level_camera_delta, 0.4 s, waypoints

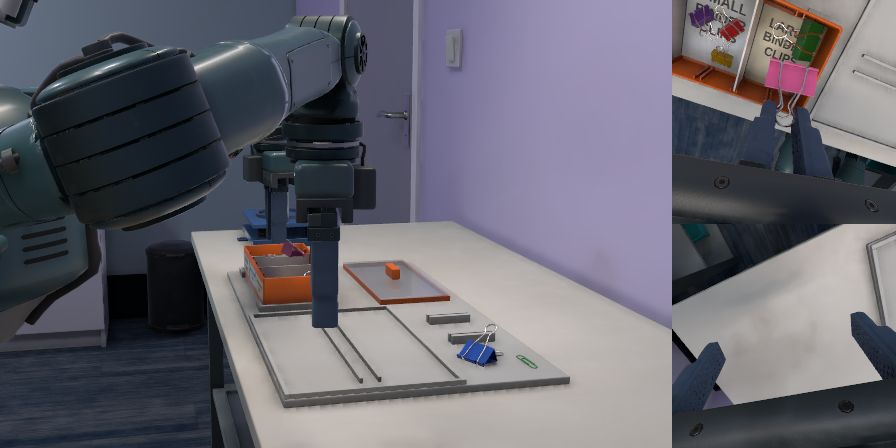R -11 199 751, 0 100 0, -4 0 100, 110. L -86 239 1245, 0 100 0, 35 0 -94, 15. Base. Camera 1157, 0 18 98, 100 0 0

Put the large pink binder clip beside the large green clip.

R500500500 L495516526500517500485 B500500500
